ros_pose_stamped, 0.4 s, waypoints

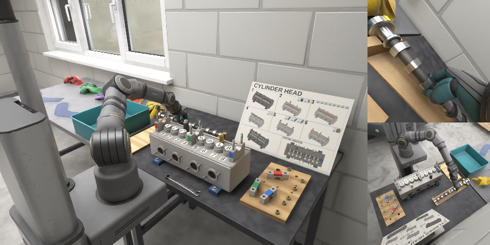R 615 235 810, -1 -4 -100, 100 5 -1, 0, tips 13 41 101, 18 49 103, 5 44 103. Base. Camera -276 -609 1433, 66 61 -44, 66 -75 -5
pose: {position: {x: 0.6146, y: 0.2350, z: 0.8098}, orientation: {x: 0.688, y: 0.726, z: -0.020, w: 0.011}}
gripper: {position: 0.0000}
thumb: {thumb_x: 0.0135, thumb_y: 0.0408, thumb_z: 0.1010}
index: {index_x: 0.0183, index_y: 0.0493, index_z: 0.1027}
middle: {middle_x: 0.0047, middle_y: 0.0441, middle_z: 0.1025}
base: {forward: 0.0000, left: 0.0000, turn_left: 0.000}

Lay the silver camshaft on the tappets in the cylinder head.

pose: {position: {x: 0.6135, y: 0.2337, z: 0.8335}, orientation: {x: 0.702, y: 0.707, z: -0.065, w: 0.057}}
gripper: {position: 0.0002}
thumb: {thumb_x: 0.0208, thumb_y: 0.0765, thumb_z: 0.0704}
index: {index_x: 0.0163, index_y: 0.0284, index_z: 0.0924}
middle: {middle_x: 0.0037, middle_y: 0.0260, middle_z: 0.0908}
